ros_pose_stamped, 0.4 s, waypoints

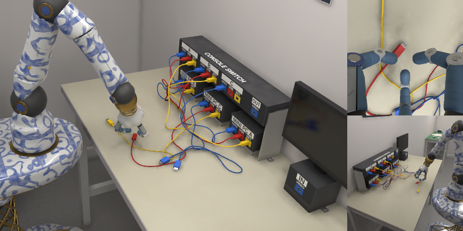R 399 -83 45, 35 36 -87, 92 -29 26, 29, tips 0 -22 133, 19 11 133, -19 11 133. Base. Camera -131 -1223 909, 43 72 -53, 88 -47 7
pose: {position: {x: 0.3992, y: -0.0829, z: 0.0448}, orientation: {x: -0.760, y: -0.595, z: -0.257, w: 0.032}}
gripper: {position: 0.0287}
thumb: {thumb_x: 0.0000, thumb_y: -0.0225, thumb_z: 0.1327}
index: {index_x: 0.0195, index_y: 0.0110, index_z: 0.1326}
middle: {middle_x: -0.0193, middle_y: 0.0111, middle_z: 0.1329}
base: {forward: 0.0000, left: 0.0000, turn_left: 0.000}

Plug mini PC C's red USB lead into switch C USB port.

pose: {position: {x: 0.4173, y: -0.0510, z: 0.0170}, orientation: {x: -0.789, y: -0.557, z: -0.258, w: 0.023}}
gripper: {position: 0.0289}
thumb: {thumb_x: 0.0000, thumb_y: -0.0228, thumb_z: 0.1326}
index: {index_x: 0.0199, index_y: 0.0108, index_z: 0.1325}
middle: {middle_x: -0.0192, middle_y: 0.0113, middle_z: 0.1331}
base: {forward: 0.0003, left: -0.0001, turn_left: 0.001}
